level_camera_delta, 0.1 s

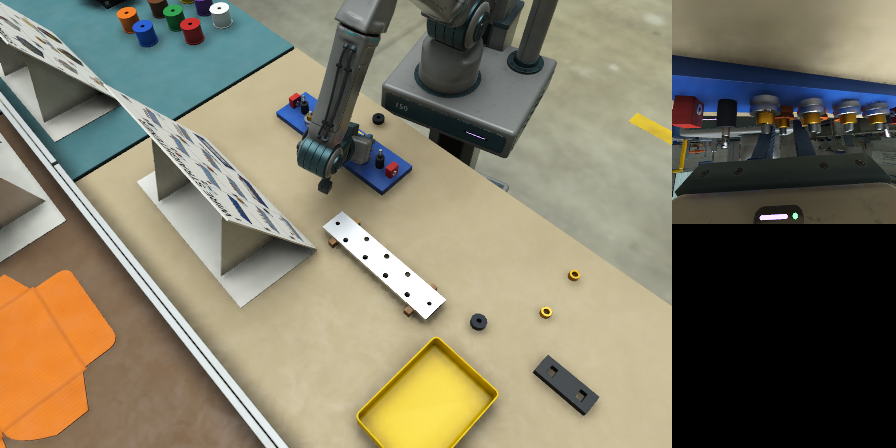R 21 832 783, 37 57 73, -90 2 44, 25. Base. Camera 883, -4 83 55, 100 4 0

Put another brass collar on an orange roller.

R501484499500500500508 B500500500
